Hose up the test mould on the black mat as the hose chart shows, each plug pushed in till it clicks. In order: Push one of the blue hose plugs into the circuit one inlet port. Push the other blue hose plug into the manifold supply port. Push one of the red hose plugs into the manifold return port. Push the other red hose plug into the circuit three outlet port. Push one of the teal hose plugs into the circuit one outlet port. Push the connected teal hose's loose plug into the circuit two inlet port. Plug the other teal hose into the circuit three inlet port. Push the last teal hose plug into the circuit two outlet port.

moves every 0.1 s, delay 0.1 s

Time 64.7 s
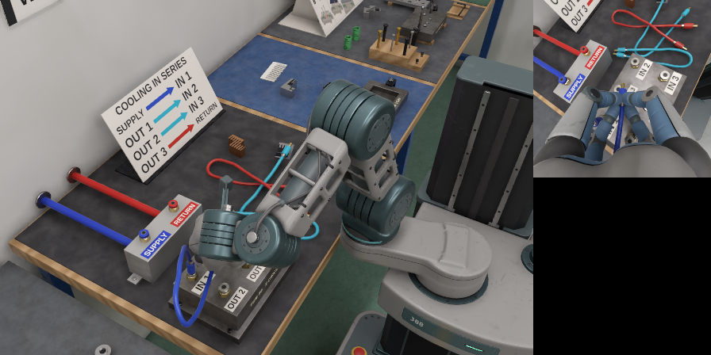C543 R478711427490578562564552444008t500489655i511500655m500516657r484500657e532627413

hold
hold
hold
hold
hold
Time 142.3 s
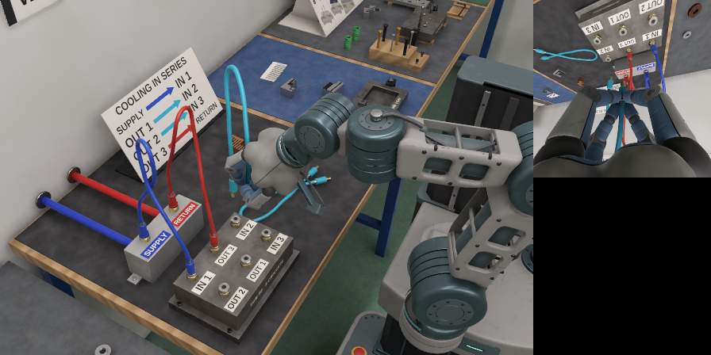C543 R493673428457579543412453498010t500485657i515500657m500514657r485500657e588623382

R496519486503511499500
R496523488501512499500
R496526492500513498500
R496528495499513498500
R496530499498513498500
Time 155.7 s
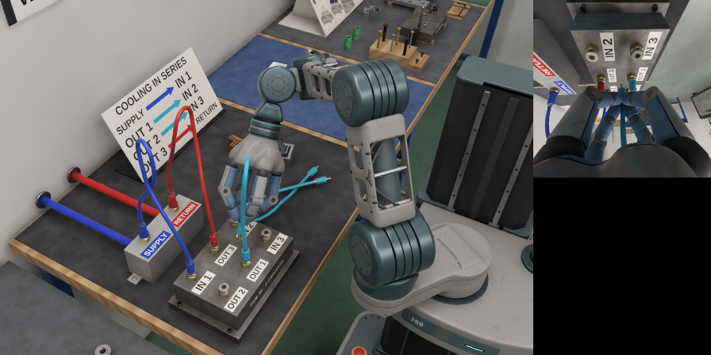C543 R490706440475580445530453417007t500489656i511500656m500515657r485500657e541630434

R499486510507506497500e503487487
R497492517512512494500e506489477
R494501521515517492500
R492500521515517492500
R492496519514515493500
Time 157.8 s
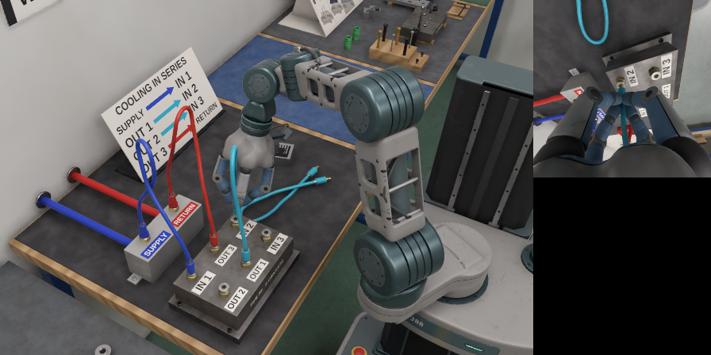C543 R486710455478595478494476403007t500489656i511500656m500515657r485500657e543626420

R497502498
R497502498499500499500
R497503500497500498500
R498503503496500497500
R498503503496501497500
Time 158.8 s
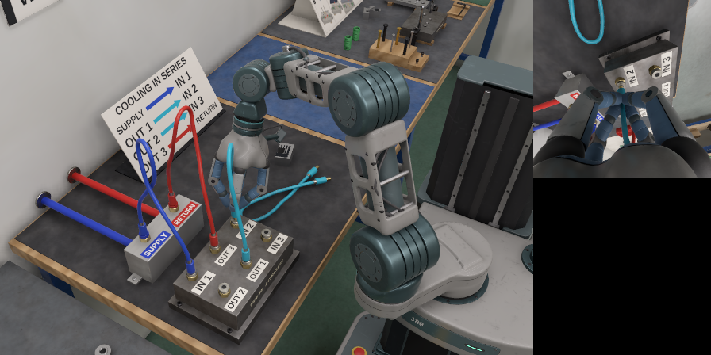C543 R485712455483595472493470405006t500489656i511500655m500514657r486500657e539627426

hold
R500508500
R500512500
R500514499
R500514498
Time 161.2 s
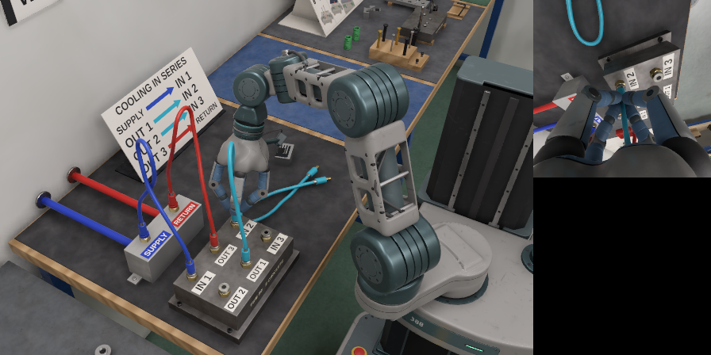C543 R485714455483595472492470405014t500484657i515500656m500517657r484500657e539628426

Rm500506500
Rr498500500
hold
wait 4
R504496504
R510488511
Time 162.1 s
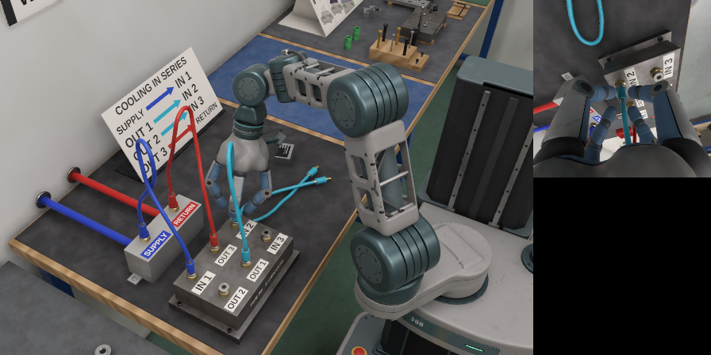C543 R485714455483594472492470405034t500474657i526500658m500527657r474500657e539628426

R515482517
R518480519
R521485518499503498500
R524493516497509494500
R528504516495517490500
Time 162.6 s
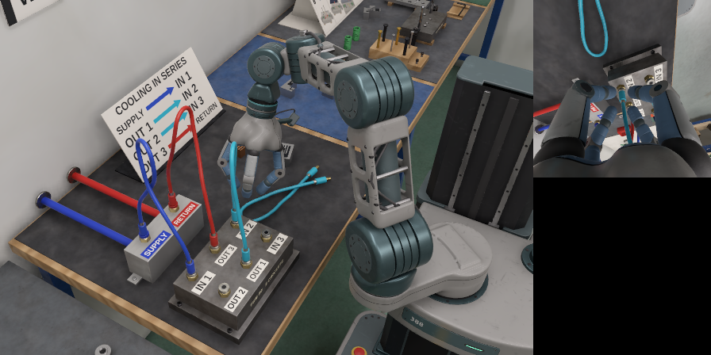C543 R493706463484595472490470405034t500473657i526500658m500527657r474500657e542626429

R532515517494524485500
R535521520495528482500
R536524524496529479500
R535524529499528478500t500495500i505500500m500505500r495500500
R533523535502525477500
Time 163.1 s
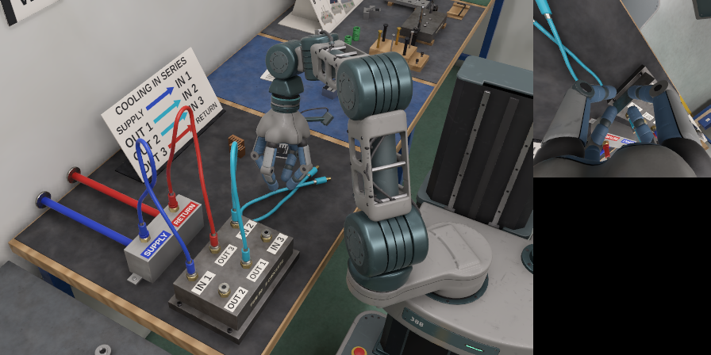C543 R510713473496595468444471422034t500473657i526500658m500527657r474500657e542628436

R529520536505520478500
R522515533507513480500
R516511529508507481500e471505520
R514510528509503481500
R513509532511497478500
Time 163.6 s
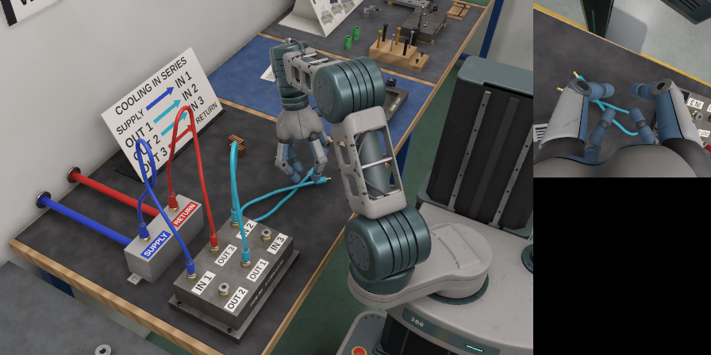C543 R525723490520594471417501445044t500469657i531500658m500531657r469500657e533636446

R509506531512490476500
R501502523511482473500
R494500515508476470500
R490501506505476471500
R491505500502478474500e461526502
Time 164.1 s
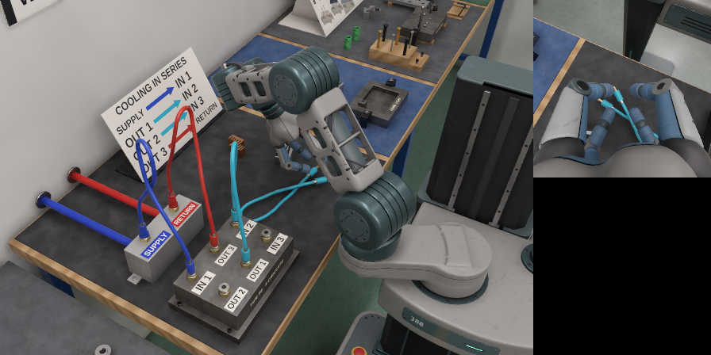C543 R529725504561579496439544433044t500468657i531500658m500532657r469500657e515641459

R498511498500484481500e474519502
R505515500500491488500e486513503
R505511500500496494500e494507502
Re499502500
hold
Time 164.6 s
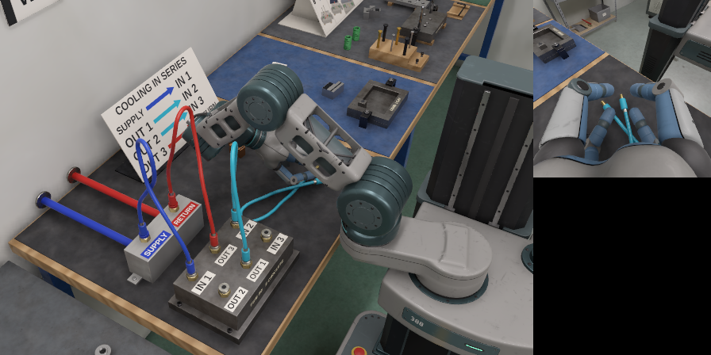C543 R529729505581557514472558423044t500468657i531500658m500532657r469500657e503650460

hold
hold
R510502500499498502500
R520505501499497504500
R527508504499497505500
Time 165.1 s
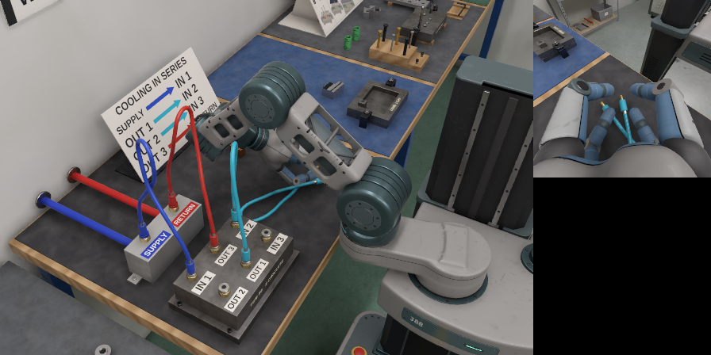C543 R532730505579559516473557422044t500468657i531500658m500532657r469500657e504649460

R527511509499497505500
R523514510
R517515507
R507514502
R499511499
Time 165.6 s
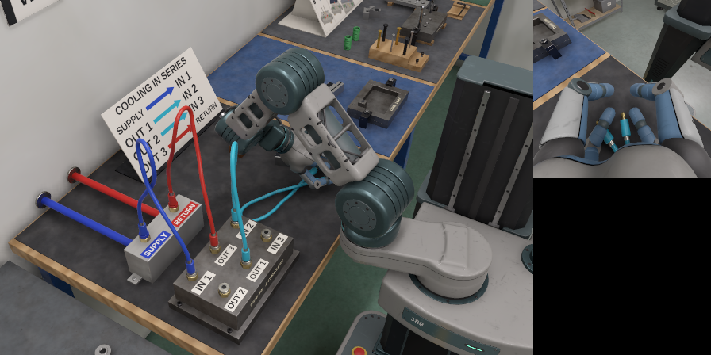C543 R543737509576563517473555421044t500468657i531500658m500532657r469500657e511643463

R492506497
R487503495r496500501
R484502493499499500500r493500502
R483502492t500505500i495500500m500496500r498500503
R483502492
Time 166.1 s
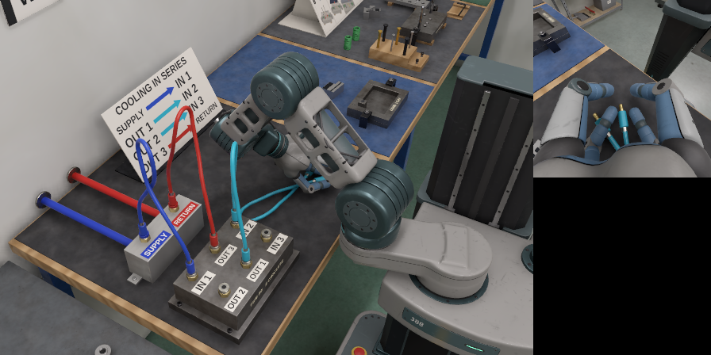C543 R539739507575563518472555421044t500469657i531500658m500532657r475500655e509645462

R483502493m500496500r498500503
R486502494t500503499i495500498m500496499r500500501
R488502495t500501500i499500500m500498500r497500501
R490501496r497500500
R492501497r496500501
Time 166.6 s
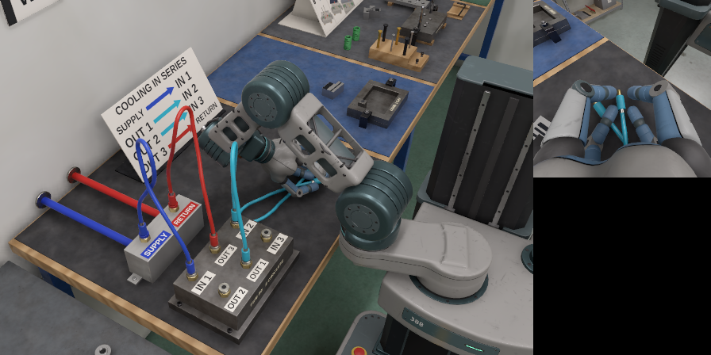C543 R531740504575563518473555421033t500474657i525500657m500526657r476500657e505648459

R495501498r496500501
hold
Rr496500501
hold
Rr495500501
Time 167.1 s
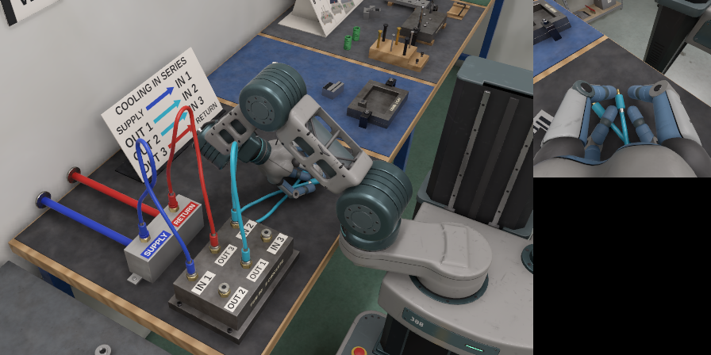C543 R529740503575563518473555421033t500474657i526500658m500526657r475500657e504649458

Rr495500502
hold
Rr495500502
hold
R501499498
R502498496r495500502
R502498493
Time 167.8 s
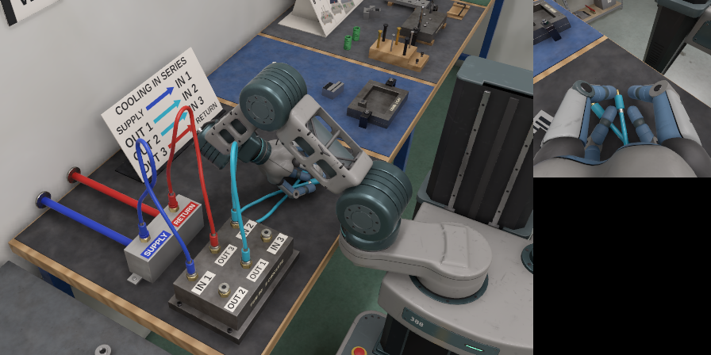C543 R530739502575563518473555421033t500474657i526500658m500526657r473500658e504648458

R501500492
R499501492
R497502493r499500500
R496503496
R496503498r499500500
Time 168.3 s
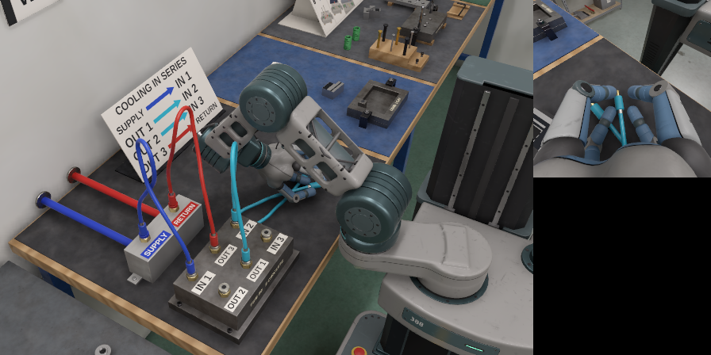C543 R529739499575563518473555421033t500474657i526500658m500526657r472500658e504647455

R497502500r499500500
hold
hold
hold
hold
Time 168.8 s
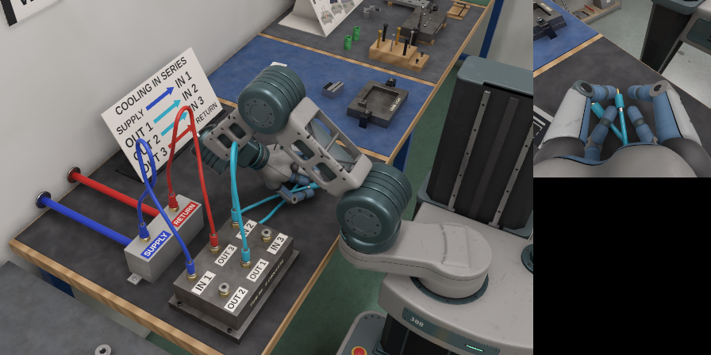C543 R528740499575563518473555421033t500474657i526500658m500526657r474500657e503648455

hold
R497501498
R495501496
R493501495r497500502
R493501496
R495500497
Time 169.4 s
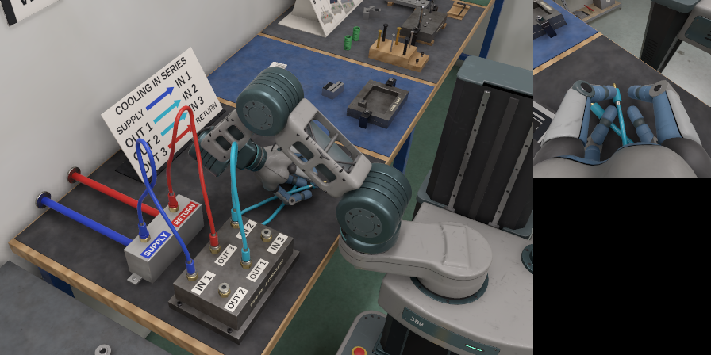C543 R526740497576563518473555421033t500474657i526500658m500526657r474500657e502648454

hold
Rr496500501
hold
hold
R502501501
